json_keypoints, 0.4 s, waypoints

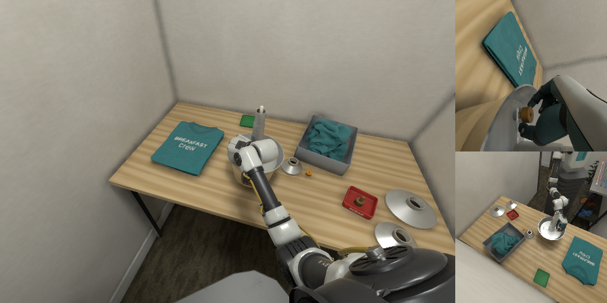R 579 -302 145, 43 -35 -83, 77 62 14, 17, tips 16 24 124, 15 68 126, 6 44 74, -10 40 66, -21 39 59. Base. Head -23 46. Camera 65 -35 751, 64 -27 -72, -39 -92 0
{"arm": {"points": [527.5, -260.8, 245.4, 564.5, -313.9, 142.7, 593.0, -291.0, 147.8], "thumb": [15.6, 24.1, 124.4], "index": [15.2, 68.2, 125.8], "middle": [6.3, 43.7, 73.8], "ring": [-9.9, 39.8, 65.8], "little": [-21.0, 39.0, 59.3]}, "base": [0.0, 0.0, 0.000], "head": [-0.399, 0.799]}

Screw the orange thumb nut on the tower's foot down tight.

{"arm": {"points": [514.6, -276.5, 241.8, 572.8, -312.6, 142.8, 584.1, -296.3, 145.6], "thumb": [16.1, 35.1, 122.3], "index": [16.6, 55.6, 123.0], "middle": [6.3, 43.7, 72.2], "ring": [-9.9, 39.9, 63.9], "little": [-21.5, 39.1, 58.6]}, "base": [0.0, -0.1, 0.000], "head": [-0.397, 0.799]}
